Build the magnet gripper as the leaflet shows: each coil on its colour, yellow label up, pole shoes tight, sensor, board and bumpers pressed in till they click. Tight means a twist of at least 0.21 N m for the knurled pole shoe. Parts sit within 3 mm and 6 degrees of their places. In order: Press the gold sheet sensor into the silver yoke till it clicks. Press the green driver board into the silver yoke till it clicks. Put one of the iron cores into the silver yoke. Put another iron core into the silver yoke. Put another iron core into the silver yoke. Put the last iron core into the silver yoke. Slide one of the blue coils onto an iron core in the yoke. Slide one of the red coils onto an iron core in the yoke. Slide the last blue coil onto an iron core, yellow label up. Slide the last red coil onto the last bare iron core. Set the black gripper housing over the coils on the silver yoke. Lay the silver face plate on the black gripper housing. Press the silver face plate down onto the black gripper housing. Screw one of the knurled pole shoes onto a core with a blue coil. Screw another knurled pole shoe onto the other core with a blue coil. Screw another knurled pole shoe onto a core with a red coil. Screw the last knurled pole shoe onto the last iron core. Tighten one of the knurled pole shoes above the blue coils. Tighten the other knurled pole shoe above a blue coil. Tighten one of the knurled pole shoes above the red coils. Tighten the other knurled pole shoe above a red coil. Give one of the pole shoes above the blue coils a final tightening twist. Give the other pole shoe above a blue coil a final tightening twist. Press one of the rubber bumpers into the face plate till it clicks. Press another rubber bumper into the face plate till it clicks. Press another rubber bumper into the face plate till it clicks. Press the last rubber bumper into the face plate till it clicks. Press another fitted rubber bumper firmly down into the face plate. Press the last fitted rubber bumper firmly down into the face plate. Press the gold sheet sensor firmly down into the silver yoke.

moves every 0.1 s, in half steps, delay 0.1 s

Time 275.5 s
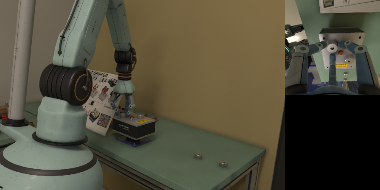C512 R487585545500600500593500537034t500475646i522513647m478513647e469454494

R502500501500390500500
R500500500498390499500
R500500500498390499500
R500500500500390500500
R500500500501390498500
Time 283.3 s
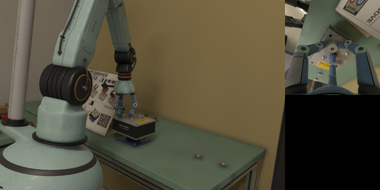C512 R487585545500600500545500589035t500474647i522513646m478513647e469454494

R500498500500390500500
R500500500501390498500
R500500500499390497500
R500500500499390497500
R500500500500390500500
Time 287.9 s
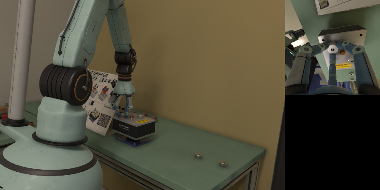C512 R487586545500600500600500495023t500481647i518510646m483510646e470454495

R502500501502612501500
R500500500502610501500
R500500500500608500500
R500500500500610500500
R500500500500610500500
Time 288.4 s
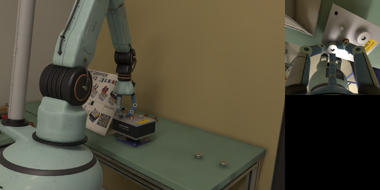C512 R487586545500600500545500411023t500481647i517510646m483510646e470454495

R501500498502604501500
R501500498502564501500
R500500500
hold
hold
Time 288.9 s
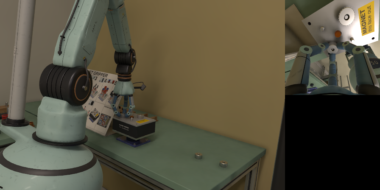C512 R487586545500600501486501401023t500481647i517510646m483510646e470454494

Rt500507497i492495496m509494496
Rt500501500i500499500m501500500
R500500500500496500500t500498500i502501500m498501500
R500500500500486500500t500496500i503502500m497502500
R500498500498448499500t500496500i504502500m496502500
R500496500498410499500t500497500i503502500
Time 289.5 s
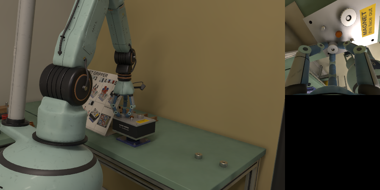C512 R487586545500600500505500400030t500477647i520512647m480512647e469454494

R500498500498394499500t500497500i501501500m498501500
R503500499498392499500
R502500501500390500500
R500500500500390500500
R498500499501390498500
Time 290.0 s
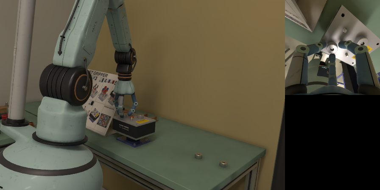C512 R487585545500600500588500452035t500474647i522513647m478512647e469454494

R500500500501388498500
R500498500498390499500
R500500500498390499500
R500500500501390498500
R501500498501392498500
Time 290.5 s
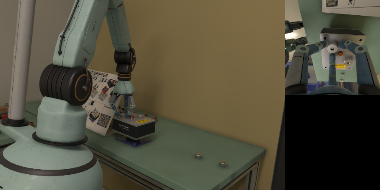C512 R487585545500600500585499553035t500474647i522513647m478512647e469454494

R501500498498390499500
R500500500498390499500
R501500503500390500500
R500500500500388500500
R500500500499388497500
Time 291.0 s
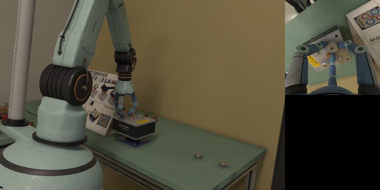C512 R487585545500600501496499600035t500474647i522513647m478512647e469454494

R500500500499390497500
R500500500498390499500
R500500500500392500500
R500500500500390500500
R500500500499388497500
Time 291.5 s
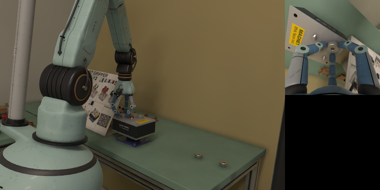C512 R487585545499600500412499547035t500474647i522513647m478512647e470454494

R500500500499388497500
R500500500500390500500
R500502500500392500500
R500504500499390497500
R500504500499388497500
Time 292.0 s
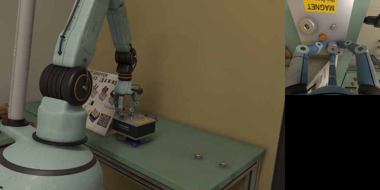C512 R487586545500600500416500446035t500474647i522513647m478512647e470454495

R500502500500398500500
R500500500500436500500
hold
hold
hold
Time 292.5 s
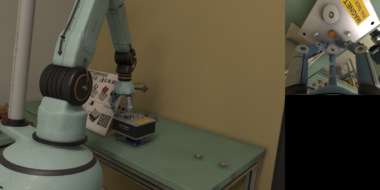C512 R487586545500600500451500413035t500474647i522513647m478512647e470454495

Rt500506500i496497500m505497500
hold
R500500500500502500500t500506500i496497500
R500500500500504500500t500506500i495497500m501500500
R500500500500506500500t500502499i499499499m502499499
R500500500500516500500t500507497i493496496m509495496
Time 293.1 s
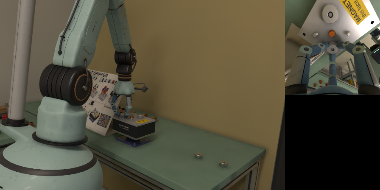C512 R487586545500600500449500414026t500480648i518510647m481511647e470454495

R500500500500552500500t500510495i488493494m514491493
R500500500500588500500i488493494
R500500500501606503500t500510495i488493494m513492493
R500500500501610503500t500512494i486492493m515491492
R500500500500610500500t500513494i485491492m517491491
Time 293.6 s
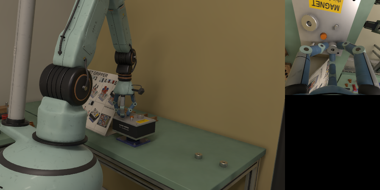C512 R487586545499600500403499475024t500481646i517510646m482510647e470454495

R500500500500610500500i484491492m517490491
R500500500502612501500
R500500500501610503500
R500500500499610502500
R500500500500610500500
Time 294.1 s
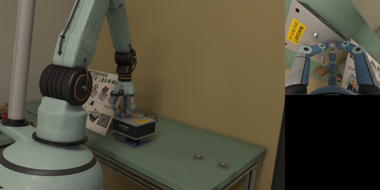C512 R487586545499600500423499564023t500481646i517510646m482510647e470454495

R500500500500610500500
R500500500501610503500
R502500501502608501500
R502500501502610501500
R500500500502610501500
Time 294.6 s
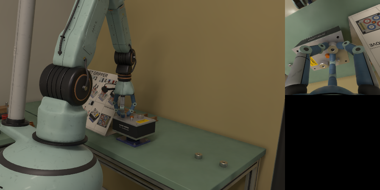C512 R487586545500600501527499596023t500481646i517510646m483510646e470454495

R500500500499610502500
R502500501499608502500
R502500501502610501500
R501500498502610501500
R501500498500610500500
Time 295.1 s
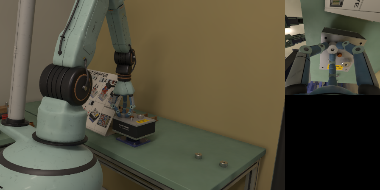C512 R487586545500600500597500525023t500481647i517510646m483510646e470454495

R502500501500610500500
R502500501502610501500
R501500498502610501500
R501500498500608500500
R500500500499610502500
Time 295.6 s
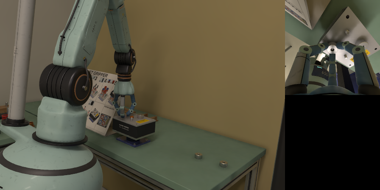C512 R487586545500600500578500437023t500480647i517509646m483510646e470454495

R500500500501610503500
R501500498500610500500
R501500498500602500500
R500500500500564500500
hold
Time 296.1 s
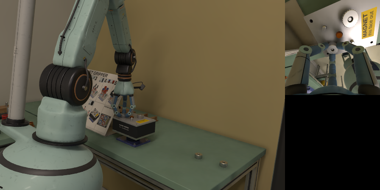C512 R487586545500600500488500401023t500481647i517510646m482510646e470455495

hold
R500500500500500500500t500510496i489495495m512493495
Rt500507497i491496496m509495496
Rt500502499i497498499m503498499
R500502500500498500500t500499500i501500500m499500500
R500502500500494500500t500497500i503501500m498501500
R500500500500486500500t500496500i504502500m496502500
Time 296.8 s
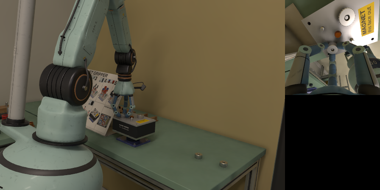C512 R487586545500600500489500401027t500478647i518511647m481510647e470455495

R500498500500448500500
R500496500500408500500t500497500
R500496500501390498500i501501500m499501500
R500498500501386498500
R500500500498386499500
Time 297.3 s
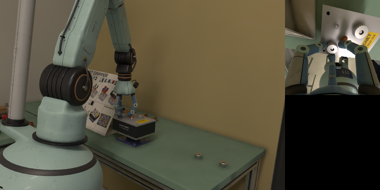C512 R487585545500600500555500417034t500475647i521512647m478512647e469454494

R502500501498386499500
R500500500500386500500
R500500500500388500500
R500500500500388500500
R500500500500386500500
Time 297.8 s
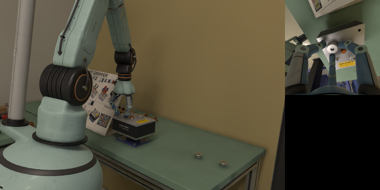C512 R487585545500600500598500520035t500474647i522513647m478512647e469454494

R500500500500386500500
R500500500499386497500
R500500500499386497500
R500500500500388500500
R500500500500386500500
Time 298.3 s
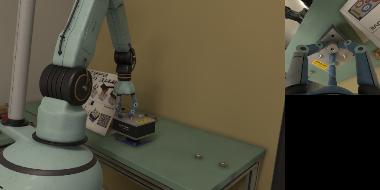C512 R487585545500600500528500596035t500474647i522513647m478512647e469454494

R500500500498386499500
R500500500499386497500
R500500500501388498500
R500500500500388500500
R500502500498386499500
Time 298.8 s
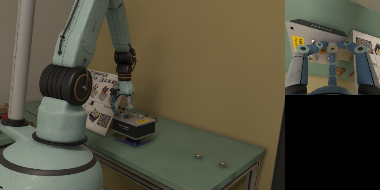C512 R487585545500600501437500578035t500474647i522513647m478512647e469454494

R500504500499386497500
R500504500499386497500
R500502500498384499500
R500500500500394500500
R500500500500434500500
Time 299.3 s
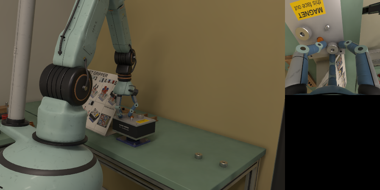C512 R487586545500600500404500473035t500474647i522513647m478512647e470455495

hold
hold
hold
Rt500506500i496497500m505497500
hold
R500500500500502500500t500506500i496497500m506497500
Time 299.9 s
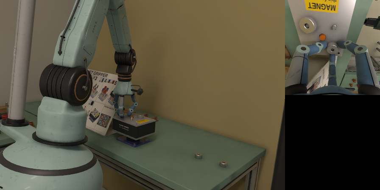C512 R487586545500600500407500463028t500478647i519511647m480511647e470455495

R500500500500504500500t500506500i495498500m506497500
R500500500500506500500t500504498i496498498m505497497
R500502500500514500500t500509495i488494494m512493493
R500502500500554500500t500514492i482490489m519489488
R500500500502594501500t500516492i481489489m520489488
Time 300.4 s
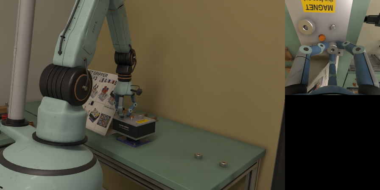C512 R487586545500600500402500482023t500481646i517510646m482510647e470455495

R500500500502610501500t500515493
R500500500499612502500m519489489
R500500500499614502500
R500500500502614501500
R500498500502614501500
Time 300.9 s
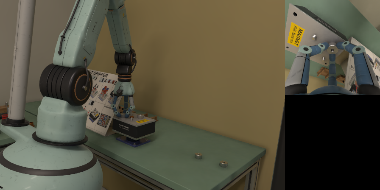C512 R487586545500600500437500578023t500481646i517510646m483510646e470455495

R500498500499614502500
R500500500499614502500
R502500501502614501500
R500500500502614501500
R500500500500608500500
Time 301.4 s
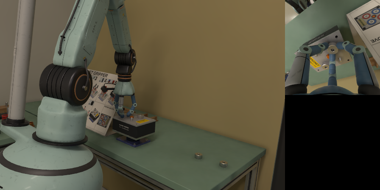C512 R487586545500600500529500596023t500481646i517510646m483510646e470455495

R502500501500588500500
R502500501502562501500
R500500500502550501500
R500500500500546500500
R502500501500546500500
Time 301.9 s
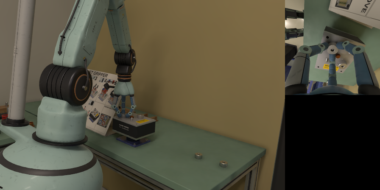C512 R487586545500600500586500552023t500481646i517510646m483510646e470455495

R502500501500546500500t500512495i484491492m516491492
R501500498500548500500t500514494i483490491m518490491
R501500498500548500500t500515493i482490490m519489490
R502500501502546501500
R502500501502548501500m518489490
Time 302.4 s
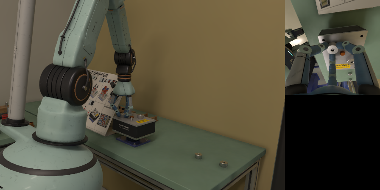C512 R487586545500600500600500509023t500481646i517509646m483509646e470455495

R500500500500548500500t500510496i487493494m513492494
R500500500500546500500t500512494i485492492m515491492
R502500501500546500500t500511495i487493493m513492493
R500500500500548500500
R500500500500548500500t500512495i486493493m514492493
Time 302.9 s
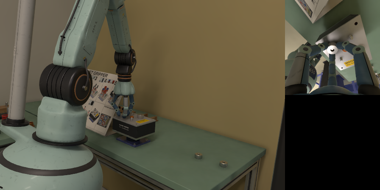C512 R487586545500600500593500464023t500480646i517509646m482509647e470455495

R501500498500546500500t500513494i484491492m516491491
R500500500500546500500t500515494i483490491m518490490
R500500500502548501500t500511496i488493494m513493494
R502500501502548501500t500512494i486492492m515492492
R500500500500546500500t500514494i484491491m517490491
